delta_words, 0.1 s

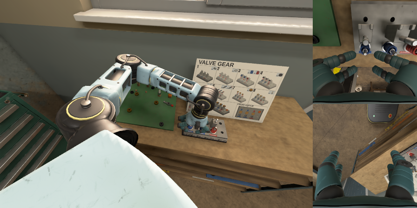R 416 260 -77, 0 100 0, -63 0 78, 112, tips 19 -66 131, 19 66 131, -19 66 131, -19 -66 131. L 165 500 258, 0 100 0, 98 0 -19, 32, tips 19 25 110, 19 -24 109, -19 -24 109, -19 24 109. Base. Head 51 50. Camera 565, 0 77 64, 100 0 0

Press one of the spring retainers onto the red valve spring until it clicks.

R right 0 L left 2 up 38 away 4 tipaway 0 close 1t500500500i500500500m500500500r500500500 B500500500
